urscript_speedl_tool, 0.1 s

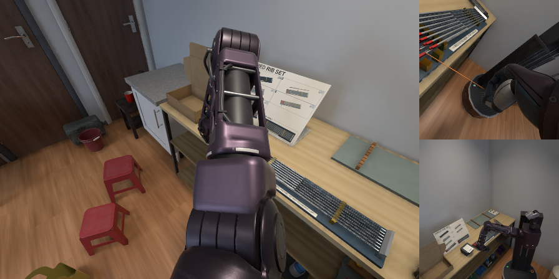R 68 525 386, 1 100 0, 57 -1 -82, 0, tips 15 35 90, 17 43 92, 5 37 55, -8 35 49, -18 35 44. Base. Head -72 42. Camera 1330, 0 67 74, 100 0 0

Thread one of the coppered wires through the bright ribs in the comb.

speedl(in_tool([0.001, 0.001, 0.027, 0.00, 0.00, 0.00]), a=5)
rq_move(255)
set_thumb([0.000, 0.000, 0.000])
set_index([0.000, 0.000, 0.000])
set_middle([0.000, 0.000, 0.000])
set_ring([0.000, 0.000, 0.000])
set_little([0.000, 0.000, 0.000])
set_base([0.000, 0.000, 0.00])
set_head([0.00, 0.00])
